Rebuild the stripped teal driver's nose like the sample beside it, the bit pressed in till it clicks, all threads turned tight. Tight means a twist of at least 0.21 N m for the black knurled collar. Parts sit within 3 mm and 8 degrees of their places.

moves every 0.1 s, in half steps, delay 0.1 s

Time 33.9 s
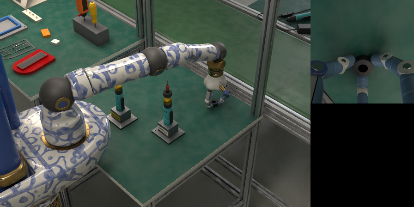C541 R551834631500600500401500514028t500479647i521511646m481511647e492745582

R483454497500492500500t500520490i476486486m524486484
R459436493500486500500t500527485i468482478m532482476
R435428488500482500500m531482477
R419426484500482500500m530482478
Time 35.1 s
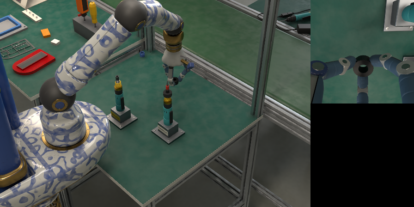C541 R508795622501600500402501479024t500481645i519511646m483511645e477689563

R410436485500482503500
R410436485500482503500
R408436484500480503500
R408436484497480503500
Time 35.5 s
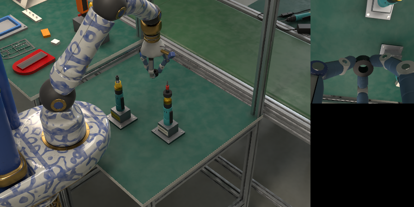C541 R491784619501600501406502467024t500481645i519511646m483511645e464675557

R410438485497482503500
R407440485500484503500
R405444484500488503500
R412456485
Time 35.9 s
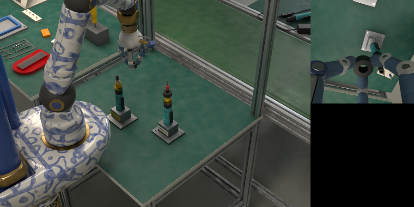C541 R469769615501600501411501454024t500481645i519511646m483511645e445665551

R427474488
R452502494
R476522498
R494520500
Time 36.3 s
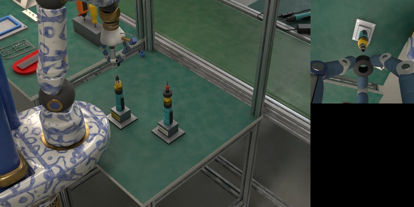C541 R456767612501600500412501453024t500481645i519511646m483511645e426661549

hold
hold
hold
R504528501
